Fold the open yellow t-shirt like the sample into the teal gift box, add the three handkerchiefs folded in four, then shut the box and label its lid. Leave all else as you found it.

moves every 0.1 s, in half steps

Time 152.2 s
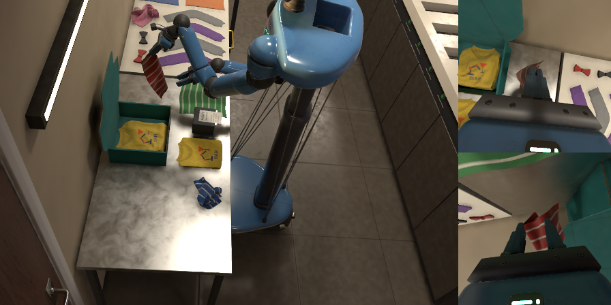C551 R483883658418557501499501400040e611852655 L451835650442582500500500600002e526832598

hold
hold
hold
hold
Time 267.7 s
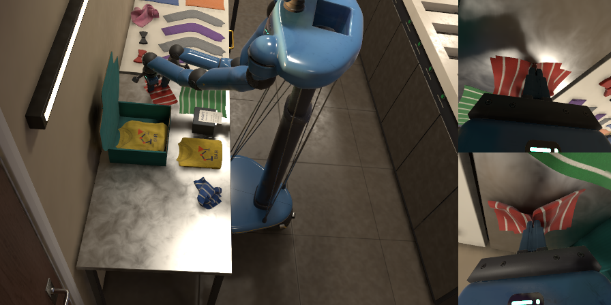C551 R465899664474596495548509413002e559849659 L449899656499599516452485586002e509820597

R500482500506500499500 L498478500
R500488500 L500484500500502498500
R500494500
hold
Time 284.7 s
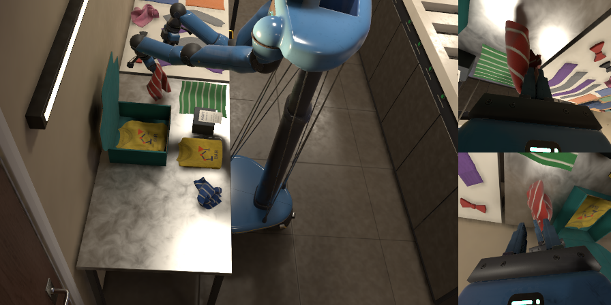C551 R467845666478597490542500409035e550825662 L453867658527592529452486587007e499787598

hold
R500500500
hold
hold
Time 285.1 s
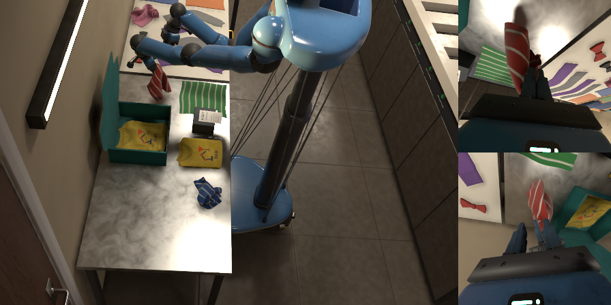C551 R467845666478597490542500409035e550825662 L453867658527592529452486587007e499787598

R505500509498496502500 L500498500498496502500
R511500521497494507500 L500496498495492507500
R515498530495492509500 L502494498489490510500
R518498538494488511500 L502492498488486512500
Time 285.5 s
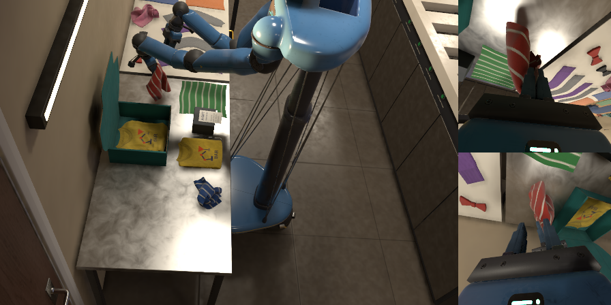C551 R468845670475596487545499411035e552826664 L453867658522594527449488585007e503794596

R521500541494486511500 L499494496486484512500
R520502539494488511500 L499496496486484512500
R518500536492488513500 L499492496488484512500
R515500534492486513500 L501494492488486512500
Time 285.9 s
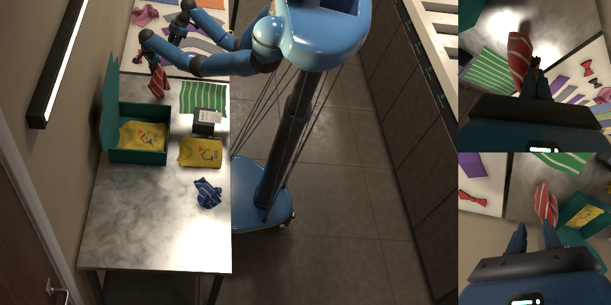C551 R473845679468592478554499416035e558828667 L453865657510598519439491579007e509800596

R515500530494486511500 L499494494486486512500
R512498526494488511500 L499494494486484512500
R509498521494488511500 L501492494488482512500
R507498517494490511500 L503492493489480510500
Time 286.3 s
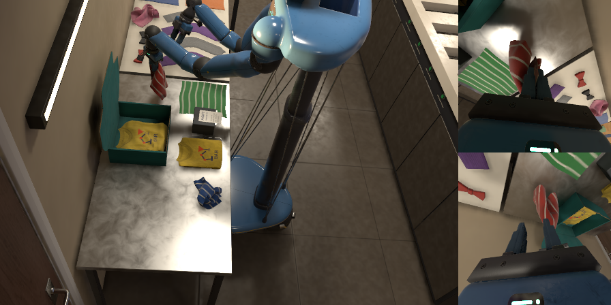C551 R475845684463588470563500422035e561829670 L453864656499600509431492572007e513803597

R506498515495492507500 L503494495497474505500
R506498513495494505500 L504492497506468499500
R504498512495494505500 L503494495508464499500
R504498512497494505500 L503494495508464497500
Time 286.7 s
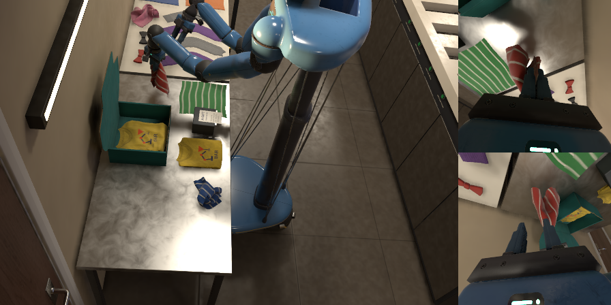C551 R476845688460584464567500426035e563829672 L454863655495599510416491554007e516806595

R504496512497496505500 L506492497510464496500
R504496512495496505500 L505492495510464498500
R504498512495494505500 L505494493508464499500
R505498509497494505500 L505494495508464497500
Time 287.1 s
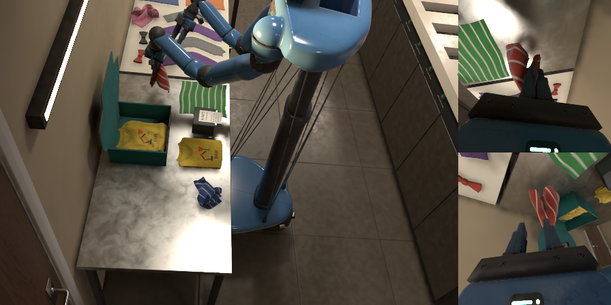C551 R477844690459582460570500428035e563828674 L455861654493599515405489528007e518810592

R503496508497496505500 L505494495508464497500
R503496508496496503500 L503494493508464497500
R503496508494494503500 L503494491508464497500
R503496506495494505500 L503492493510464498500
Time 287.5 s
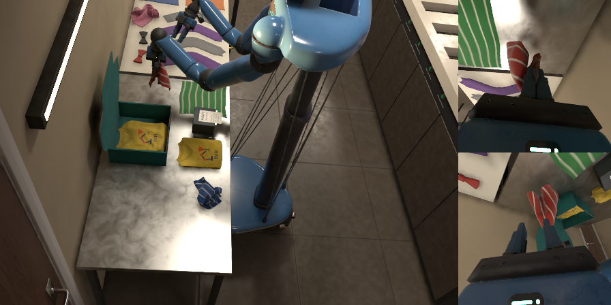C551 R478844692458579456572500431035e563828676 L455860653491598518400491500007e520813590

R501496504497496505500 L505494493510464498500
R501496504497496505500 L505492493508464499500
R502496502495494505500 L505492493508464497500
R502496502495494505500 L505492493508464497500
